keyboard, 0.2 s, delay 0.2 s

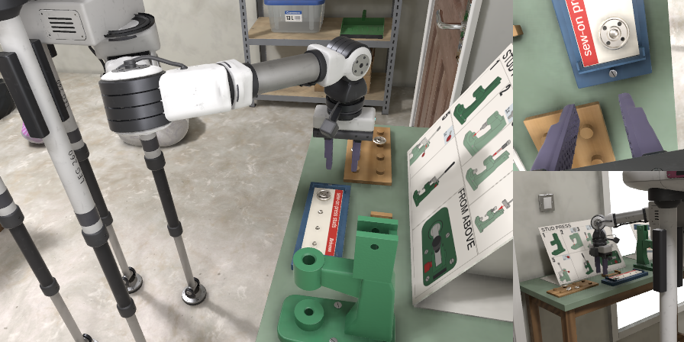R 134 532 711, 0 100 0, -97 0 25, 39. Camera 596, -5 60 80, 100 8 0

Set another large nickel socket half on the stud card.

> d27 w33 x1
